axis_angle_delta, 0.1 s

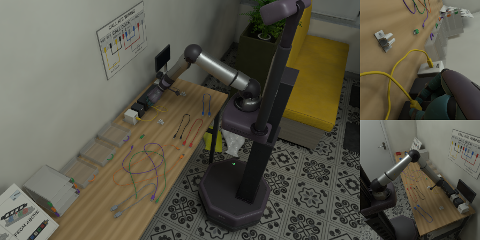R 659 81 871, 52 4 -86, -2 100 4, 1, tips 18 35 124, 17 57 125, 7 45 63, -11 43 56, -22 42 51. Base. Camera -140 1181 2112, 32 -62 -72, -88 -47 0

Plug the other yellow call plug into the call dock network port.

position: -0.1 -0.1 -0.1; rotation: 0.55 0.00 -0.83 3.5; gripper: 0.0; thumb: 0.1 3.1 -1.5; index: 0.5 -3.0 -1.6; middle: 0.0 0.0 0.0; ring: 0.0 0.0 0.0; little: 0.0 0.0 0.0
base: 0.0 0.0 0.0
